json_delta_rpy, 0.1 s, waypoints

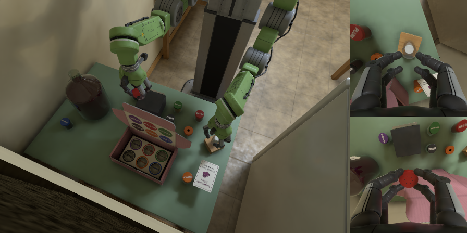R 547 -222 254, -1 0 -100, 10 99 0, 19, tips 19 -17 146, 18 19 145, -18 17 145, -18 -17 145. L 556 125 115, 0 0 -100, 52 85 0, 28, tips 18 22 146, 18 -22 146, -18 -21 146, -18 21 146. Base. Camera 933 77 924, -45 -16 -88, -36 93 2

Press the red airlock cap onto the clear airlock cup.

{"right": {"position": {"x": -0.4, "y": -0.2, "z": 0.2}, "grip": 0.04, "thumb": {"thumb_x": -1.8, "thumb_y": 23.2, "thumb_z": -11.1}, "index": {"index_x": 5.0, "index_y": -32.0, "index_z": -16.0}, "middle": {"middle_x": 6.0, "middle_y": -30.0, "middle_z": -15.0}, "ring": {"ring_x": 5.0, "ring_y": 30.0, "ring_z": -16.0}}, "left": {"position": {"x": 0.0, "y": 0.0, "z": 10.0}, "rotation": {"roll": 0.0, "pitch": 0.1, "yaw": -0.4}, "grip": 0.23, "thumb": {"thumb_x": 0.0, "thumb_y": 1.0, "thumb_z": 0.0}, "index": {"index_x": 0.0, "index_y": -0.9, "index_z": 0.0}, "middle": {"middle_x": 0.0, "middle_y": -0.6, "middle_z": 0.1}, "ring": {"ring_x": 0.0, "ring_y": 0.6, "ring_z": 0.1}}, "base": {"forward": -0.1, "left": 0.3, "turn_left": 0.0}}
